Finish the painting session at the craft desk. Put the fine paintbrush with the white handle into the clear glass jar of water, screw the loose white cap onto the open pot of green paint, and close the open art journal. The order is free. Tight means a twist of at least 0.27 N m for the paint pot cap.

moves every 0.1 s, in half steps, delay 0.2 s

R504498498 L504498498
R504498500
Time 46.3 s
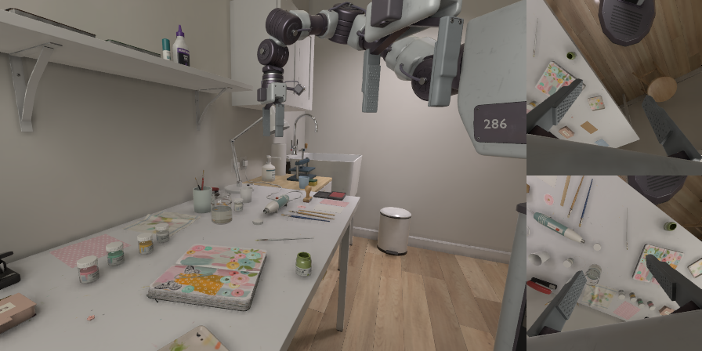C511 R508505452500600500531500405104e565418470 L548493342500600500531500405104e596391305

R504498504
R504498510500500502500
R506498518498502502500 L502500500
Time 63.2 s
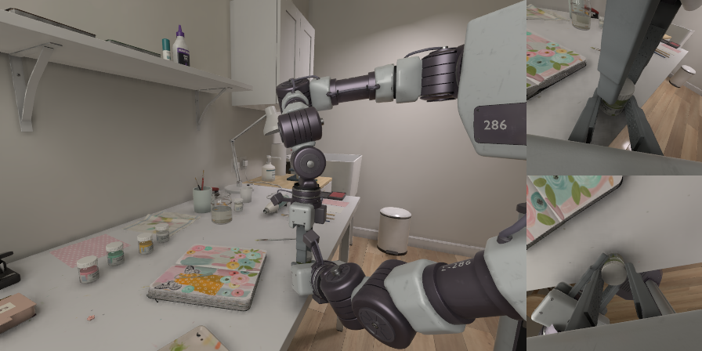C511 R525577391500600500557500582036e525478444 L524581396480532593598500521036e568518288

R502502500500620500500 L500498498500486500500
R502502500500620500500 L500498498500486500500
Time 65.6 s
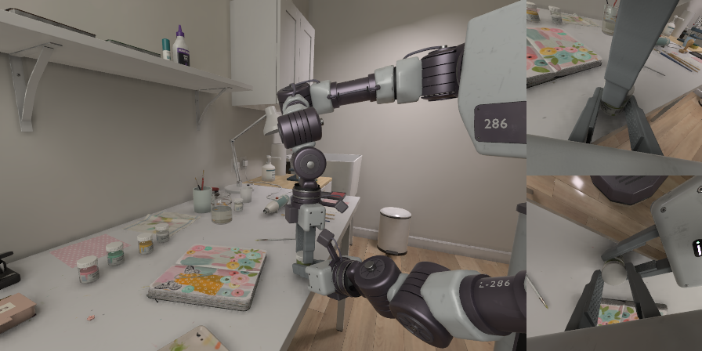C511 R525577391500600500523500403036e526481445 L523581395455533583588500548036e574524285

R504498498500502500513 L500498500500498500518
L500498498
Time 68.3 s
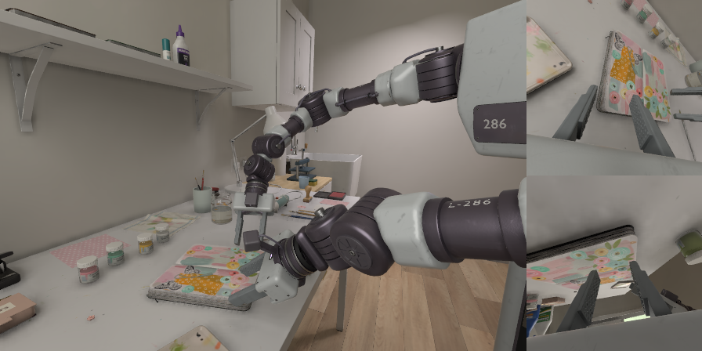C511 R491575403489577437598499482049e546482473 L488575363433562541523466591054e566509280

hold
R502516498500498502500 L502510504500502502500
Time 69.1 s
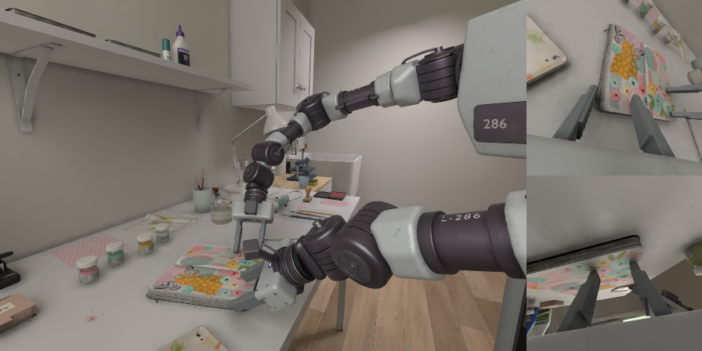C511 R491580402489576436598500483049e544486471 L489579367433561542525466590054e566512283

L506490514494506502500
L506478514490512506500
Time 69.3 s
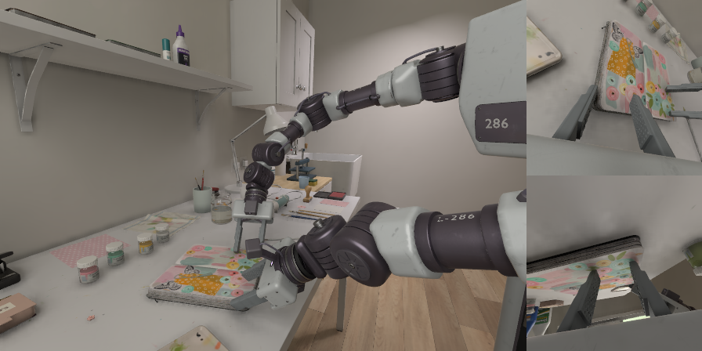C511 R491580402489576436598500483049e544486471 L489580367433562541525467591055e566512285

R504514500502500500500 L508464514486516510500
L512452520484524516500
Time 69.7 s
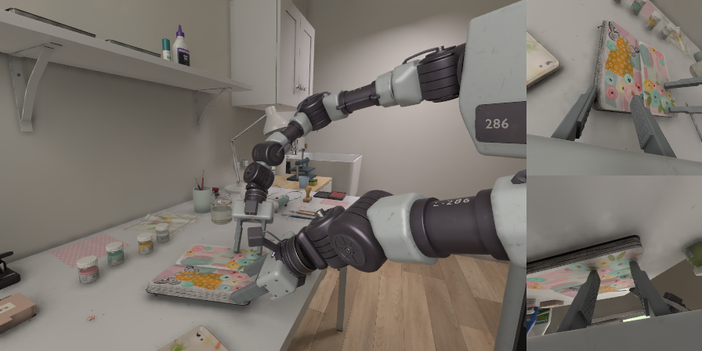C511 R491580402488576436598500483049e544486471 L490573368432562540536480591056e563508284

L520442540474542522500
L522444550474544526500
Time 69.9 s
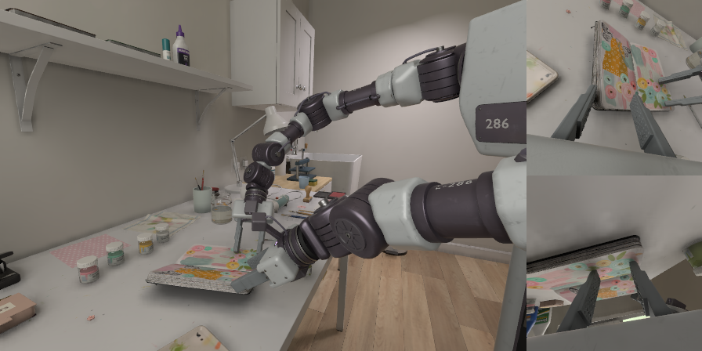C511 R491580402488576436598500483049e544486471 L491569369433561542545488588056e562503283

L524450558472544526500
L524458564472546526500
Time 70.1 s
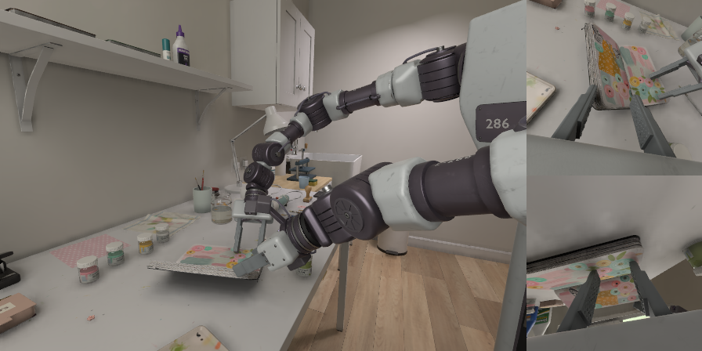C511 R491580402488576436598500483049e544486471 L492564372434560545556501583055e559498283

L524466568472546526500
L524478572472546526500
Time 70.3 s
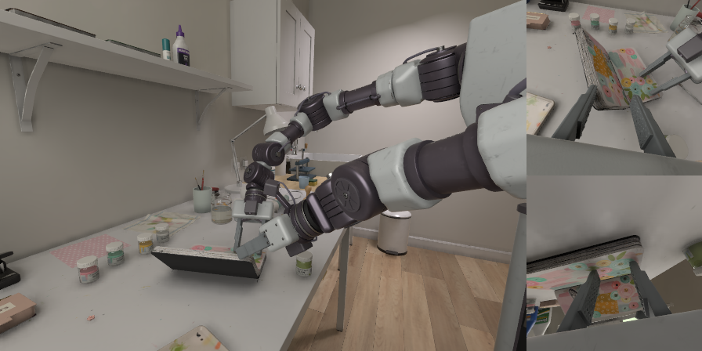C511 R491580402488576436598500483049e544486471 L494559377434558548566514574055e557493285

L524488570474542526500
L516498548482530516500
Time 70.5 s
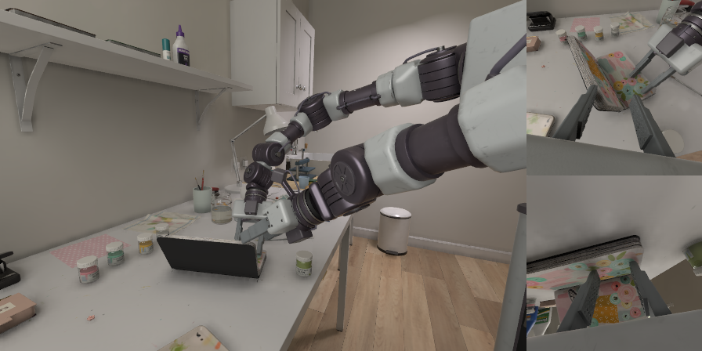C511 R491580402488576436598500483049e544486471 L496556383436557551574527562054e555489289

hold
L502506502
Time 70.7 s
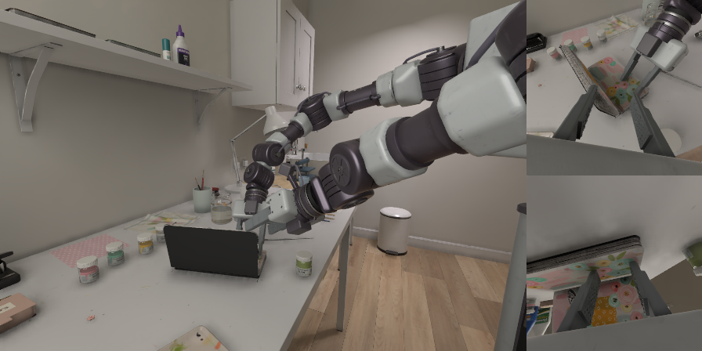C511 R491580402488575435598500483049e544486471 L498555389437556554577537551054e554487293

hold
L502506498500500498500
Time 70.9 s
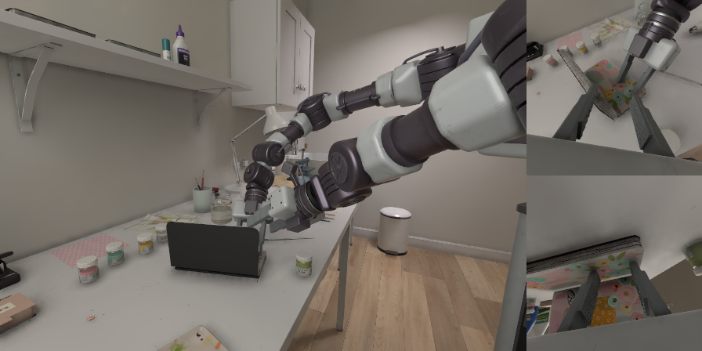C511 R491580402488575435598500483049e544486471 L498555390438556555578538549054e553487293

hold
hold
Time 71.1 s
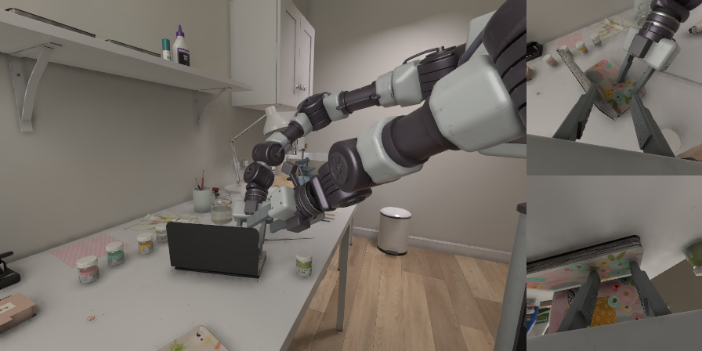C511 R491580402488576436598500483049e544486471 L498555390438556555578538550054e553487293

R504514500
R496496502
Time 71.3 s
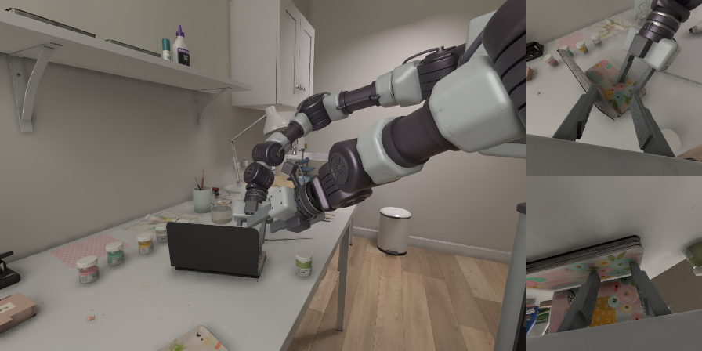C511 R491580402488576436598500483049e544486471 L498555390438556555578538550054e553487293

R480464504
R464434500e484464494 L504506506496506502500
R456420490 L508508518492512508500
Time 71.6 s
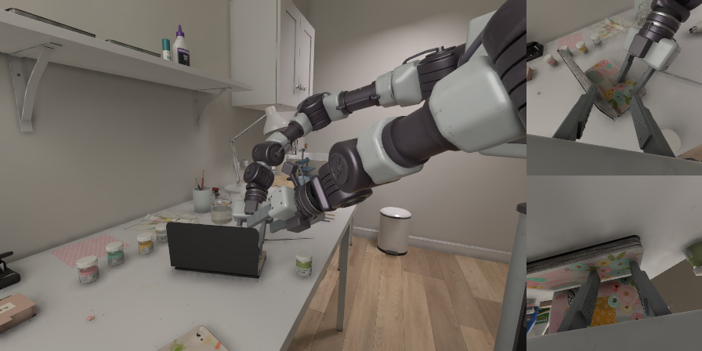C511 R489579403489576436598500483049e544485471 L498555390438556555578538550054e554487293

R462426482 L512510532486518512500
R464434480 L512512538484520514500
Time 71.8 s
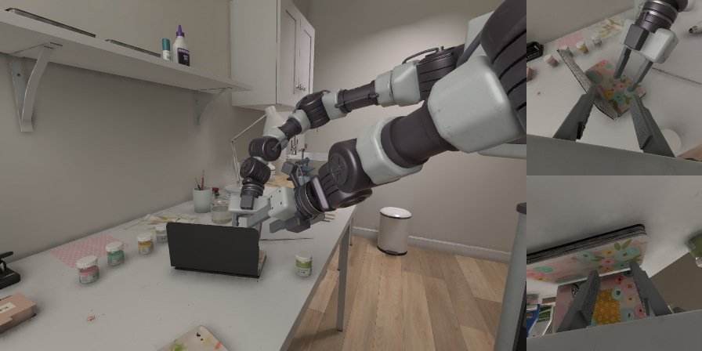C511 R486573402489576436598500483049e543481470 L498555390438556555578540548054e553486294

R472450482 L510506530486516510500e492484538
R486474490 L506490512492508506500e494480518
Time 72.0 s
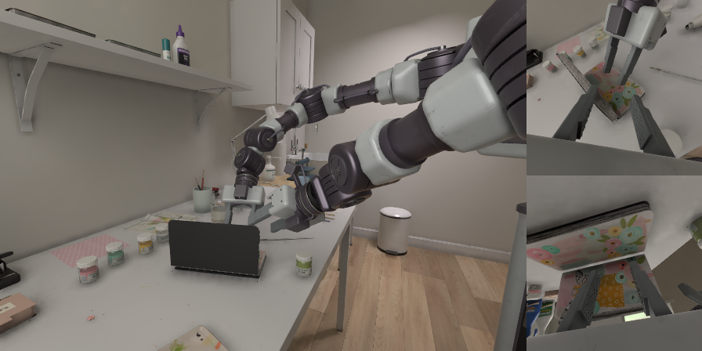C511 R482566401489576436598500482049e541478469 L499555394438555556579546541054e553486297

R498492494 L502464496
L502438488
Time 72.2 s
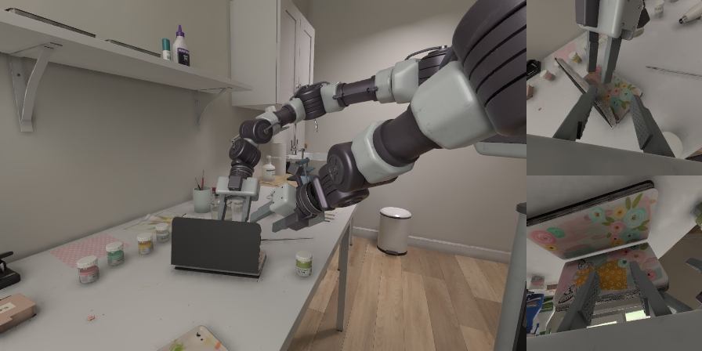C511 R479562399489576436598500482049e540477468 L500556397439555557579551535054e552484300

R506500506 L500428472
R508508520 L494430452
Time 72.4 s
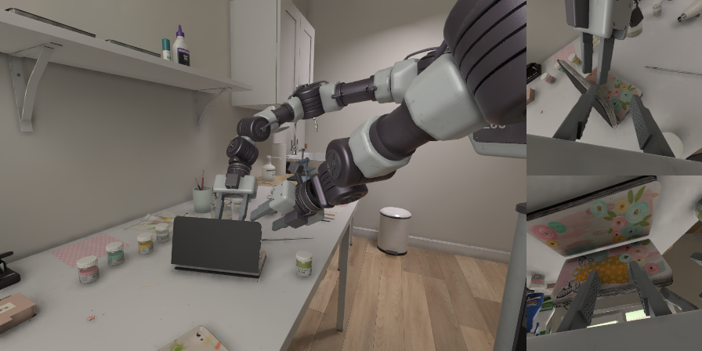C511 R479562399489576436598500483049e540477468 L500552396439555557579551535054e551480298

R510520536 L492448448
R510532546 L496472466
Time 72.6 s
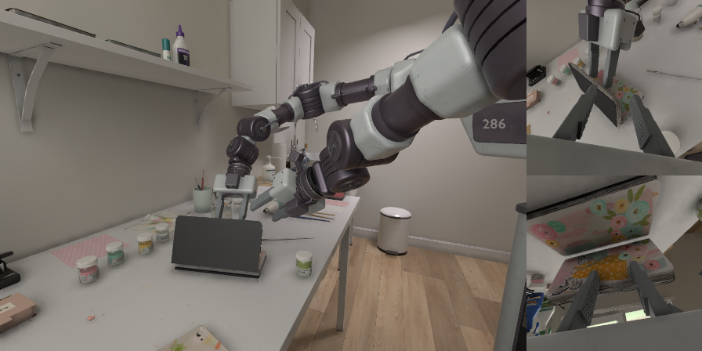C511 R479562400489576436598500483049e541477469 L499545393439555557579551535054e552475294

R512544550
R512552548
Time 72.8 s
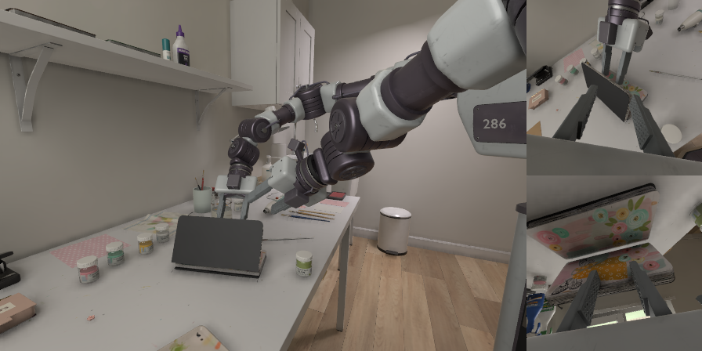C511 R480564404489576437598500483049e542478470 L498541388439555557579551535054e552472290

R510556540
R508556530
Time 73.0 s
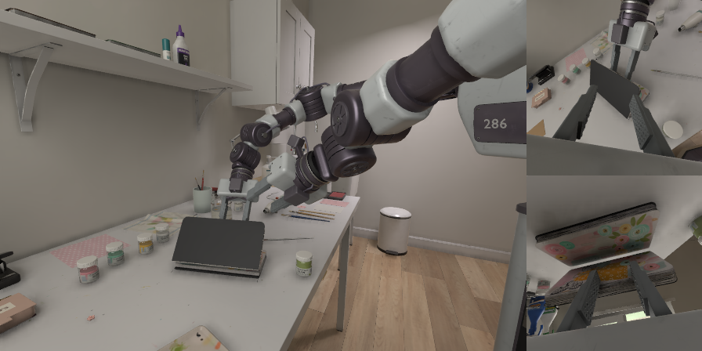C511 R481570410489576436598500483049e543480470 L498540388439555557579551535054e552472290

R506550520
R506542514
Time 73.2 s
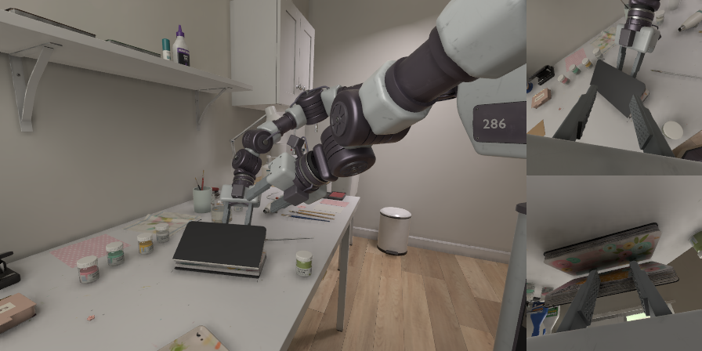C511 R482574412489576436598500483049e543483470 L498540388439555557579551535054e552472290

R504530510
R504518506
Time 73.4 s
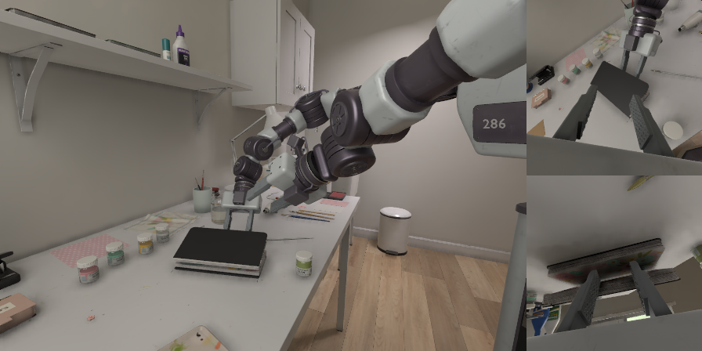C511 R482579414489576436598500483049e543485469 L498541388439555557579551535054e552472290

R504508504
R502502502
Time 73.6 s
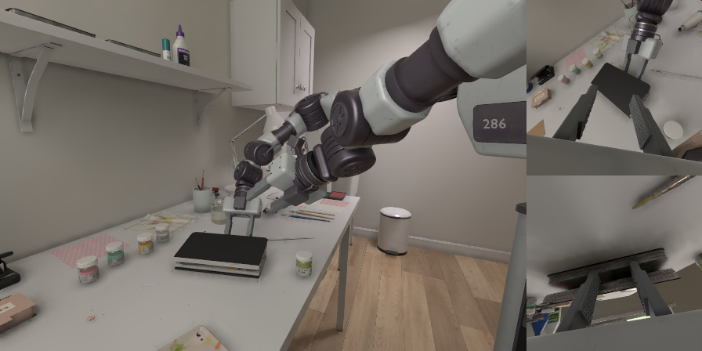C511 R482583415489576436598500483049e542487468 L498541388439555557579551535054e552472290

R502502502
R502502502
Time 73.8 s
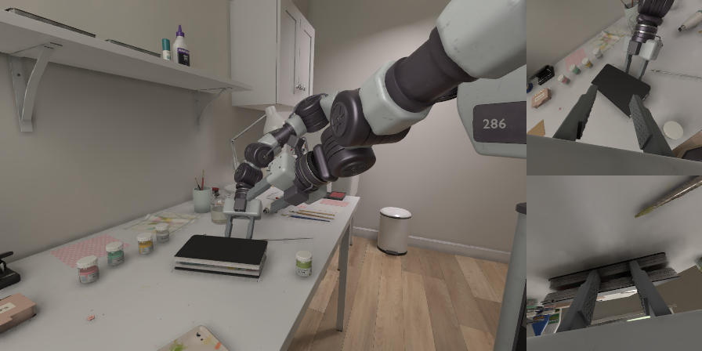C511 R482583416489576436598500483049e542487468 L498541388439555557579551535054e552472290

hold
R504502500
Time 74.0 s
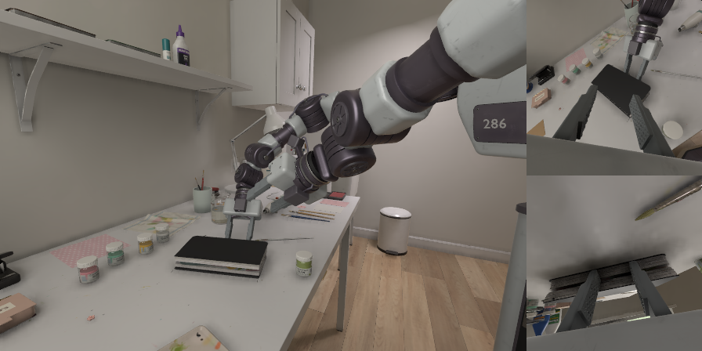C511 R482583416489576436598500483049e542487468 L498541388439555557579551535054e552472290

R504502500
hold
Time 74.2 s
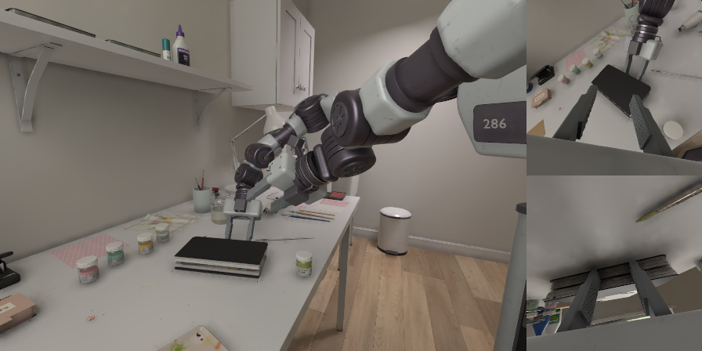C511 R482583416489576436598500483049e543487468 L498541388439555557579551535054e552472290

R504502502
hold
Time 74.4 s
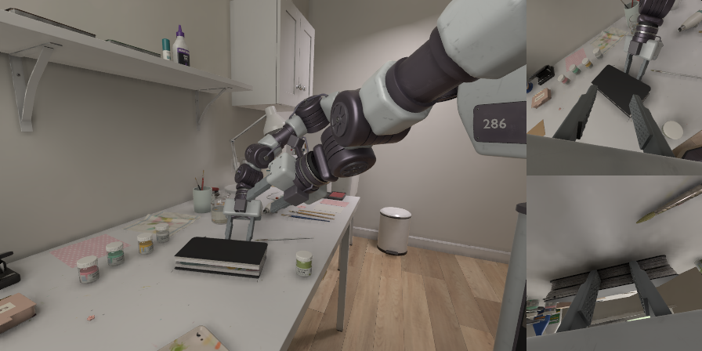C511 R482583416488576436598500482049e543487468 L498541388439555557579551535054e552472290

R504500502
hold
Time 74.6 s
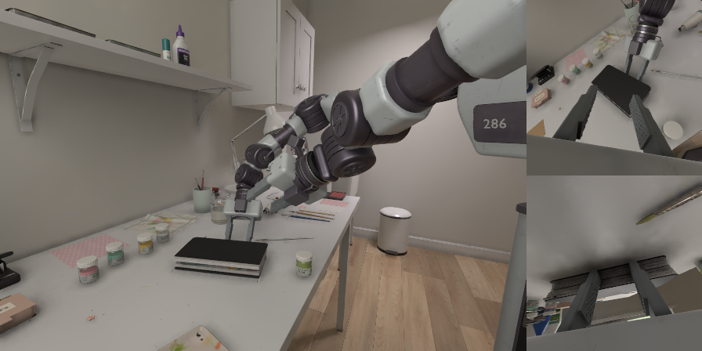C511 R482584417488576436598500483049e543487468 L498541388439555557579551535054e552472290

hold
hold
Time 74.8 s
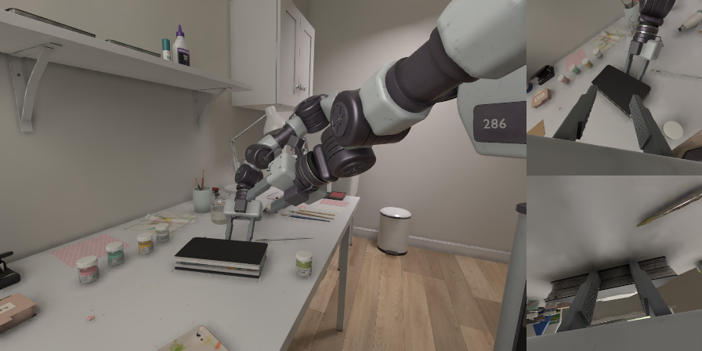C511 R482584417489576436598500483049e543487468 L498541388439555557579551535054e552472290

hold
R502498498
hold
L504498498
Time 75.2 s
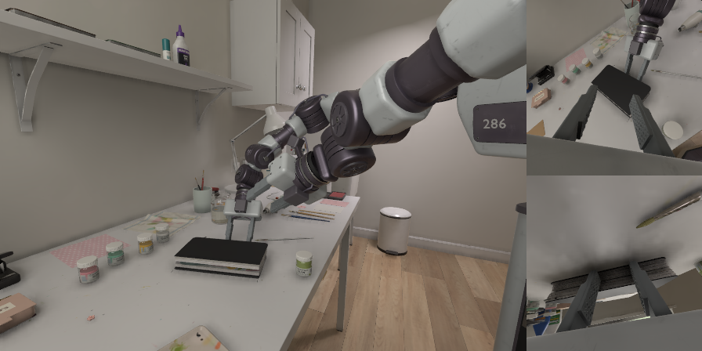C511 R482584417489576436598500483049e543487468 L498541388439555557579551535054e552472290

hold
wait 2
R506480516502500500474
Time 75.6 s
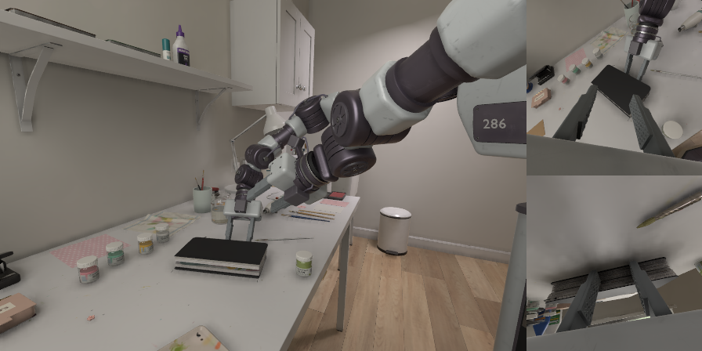C511 R482584417489576436598500483049e543487468 L499541388439555557579551535054e552472290

R512460532502500502500
R520432536506492508500
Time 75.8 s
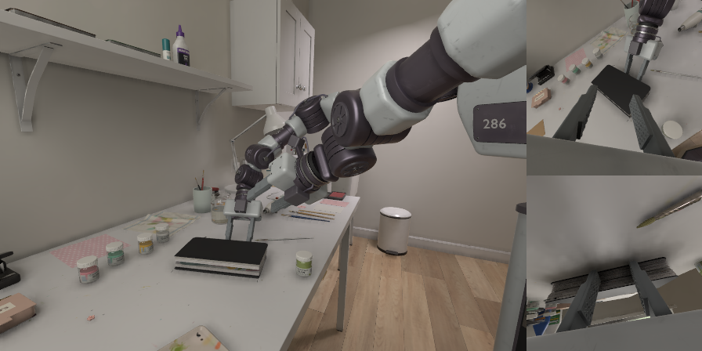C511 R483583417489577437598500483047e543487469 L499541388439555557579551535054e552472290

R532424526512478514500
R552450520526454526500e522446528
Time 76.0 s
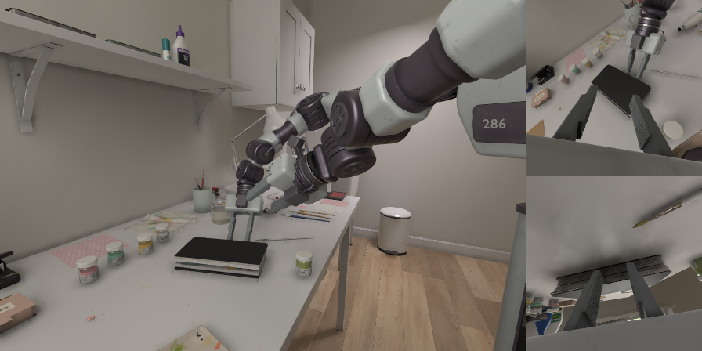C511 R485576422488578438599503485026e546483473 L498541388439555557579551535054e552472290

R574492522538432538500e520460524
R586518526544418542500e520472520
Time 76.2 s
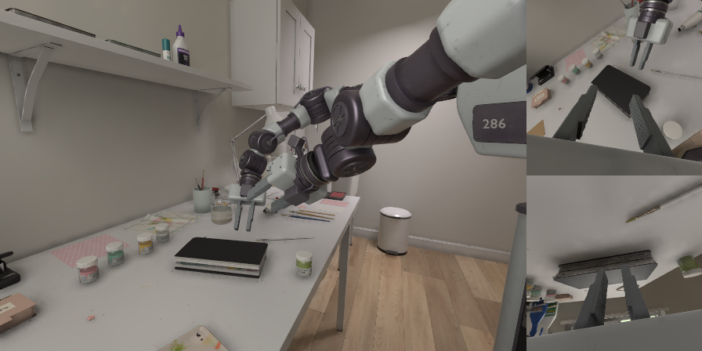C511 R490572424490582444599513502023e549477476 L499541388439555557579551535054e552472290

R588522530544412540500e522480518
R590522530542410534500e516488514
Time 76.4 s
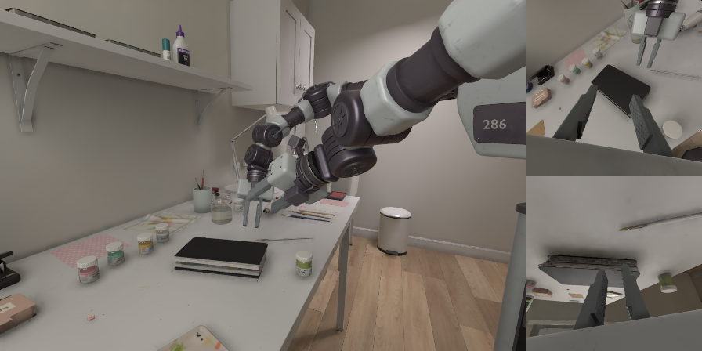C511 R496573426491587451594523524023e551474479 L499540388439555557579551535054e552472290

R590522530542408528500e514492510
R590522528540404524500
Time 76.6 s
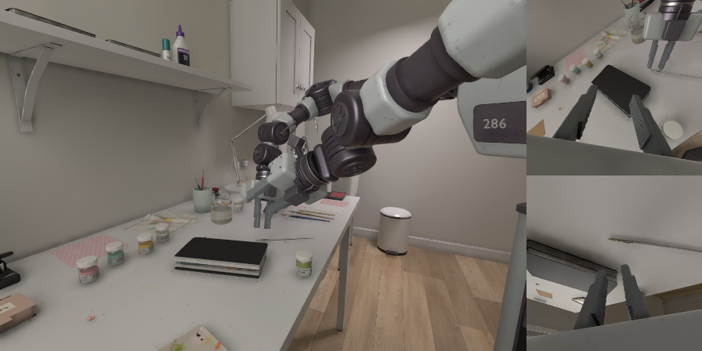C511 R506576430494593464575528560023e554473481 L499541388439555557579551535054e552472290

R588520530540404518500
R588518530538404512500
